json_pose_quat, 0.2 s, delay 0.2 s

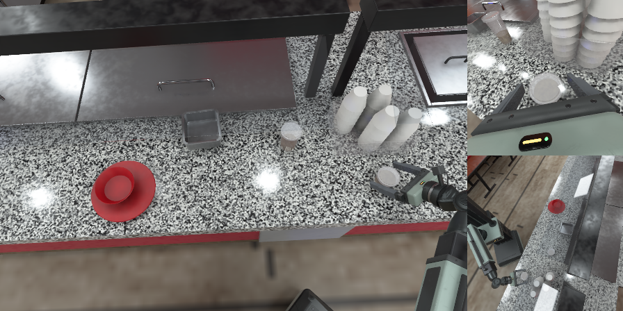R 636 328 50, 13 75 -64, 99 -17 0, 104. Camera 39 416 1015, 29 32 -90, 68 -74 -4
{"arm": {"position": [0.636, 0.328, 0.050], "rotation": [0.271, -0.693, -0.584, -0.323], "gripper": 0.104}}

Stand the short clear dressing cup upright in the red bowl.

{"arm": {"rotation": [0.271, -0.694, -0.584, -0.323], "gripper": 0.064}}
